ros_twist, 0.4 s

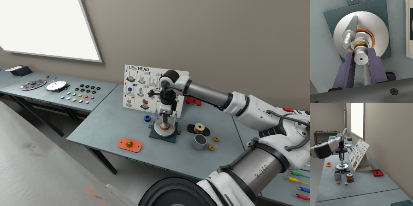R 579 156 117, 0 0 -100, 97 24 0, 22. Base. Camera 243 39 545, 65 35 -68, 47 -88 0

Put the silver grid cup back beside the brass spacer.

twist: {linear: {x: -0.001, y: -0.002, z: -0.022}, angular: {x: 0.00, y: 0.00, z: 0.00}}
gripper: {position: 0.016}
cmd_vel: {linear: {x: 0.000, y: 0.000}, angular: {z: 0.000}}
